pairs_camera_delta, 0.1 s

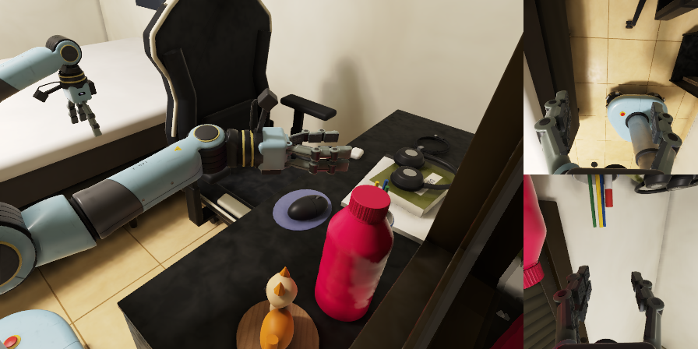R 137 -48 570, 100 -2 8, -8 -59 80, 60. L -526 -139 981, -3 81 59, 73 42 -54, 104. Camera 536, 3 -81 -59

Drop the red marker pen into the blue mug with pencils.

done
